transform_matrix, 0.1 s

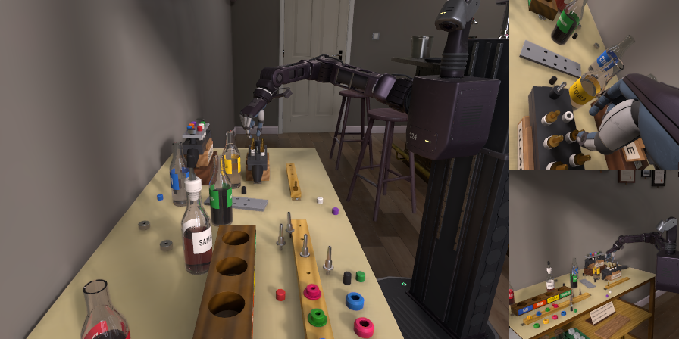R 564 -250 947, 2 1 -100, 87 49 2, 15, tips 13 20 104, 13 58 105, 5 37 62, -8 34 54, -18 33 47. Base. Camera 870 830 1245, -26 -90 -35, -96 28 -1
matrix: -0.491 0.871 0.022 0.564 0.871 0.491 0.011 -0.250 -0.001 0.025 -1.000 0.947; gripper: 0.015; thumb: 0.013 0.020 0.104; index: 0.013 0.058 0.105; middle: 0.005 0.037 0.062; ring: -0.008 0.034 0.054; little: -0.018 0.033 0.047
base: 0.000 0.000 0.000

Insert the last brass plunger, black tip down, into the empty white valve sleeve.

matrix: -0.365 0.931 0.023 0.549 0.931 0.365 0.009 -0.213 0.000 0.024 -1.000 0.958; index: 0.013 0.059 0.105; ring: -0.009 0.034 0.055; little: -0.018 0.033 0.048
